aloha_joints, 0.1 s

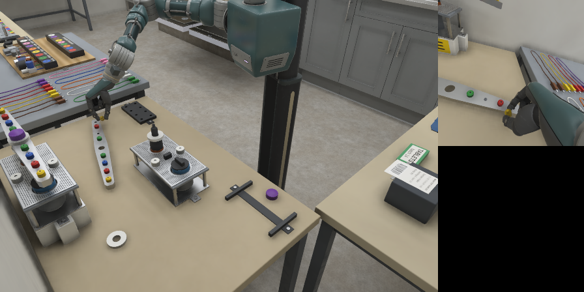R joints 92 51 -109 108 47 -54 95, 588 -141 843, 5 24 -97, 97 -25 -1, 3, tips 16 34 124, 15 60 126, 6 44 68, -10 41 61, -22 40 55. Torso joints 624. Base. Camera 666 937 1458, -36 -71 -60, -89 46 -1
[1.614, 0.890, -1.911, 1.882, 0.828, -0.950, 1.649, 0.03, 0.016, 0.034, 0.124, 0.015, 0.060, 0.126, 0.006, 0.044, 0.068, -0.010, 0.041, 0.061, -0.022, 0.040, 0.055, 0.624, 0.000, 0.000, 0.000]

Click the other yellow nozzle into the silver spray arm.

[1.693, 0.801, -1.978, 1.892, 0.870, -1.097, 1.619, 0.00, 0.017, 0.039, 0.123, 0.017, 0.055, 0.124, 0.006, 0.044, 0.068, -0.010, 0.042, 0.060, -0.021, 0.040, 0.055, 0.620, 0.000, 0.000, 0.000]
